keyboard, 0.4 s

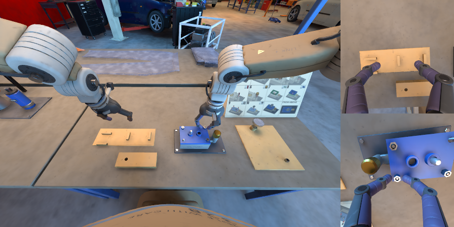R 164 439 309, 0 100 0, -99 0 15, 21, tips 0 -19 146, 0 19 147. L -215 374 304, 0 95 31, 100 0 -2, 72, tips 0 45 146, 0 -44 147. Base. Head 0 48. Camera 517, 0 75 67, 100 0 0

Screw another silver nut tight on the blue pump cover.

R> q51 x1 L> x1
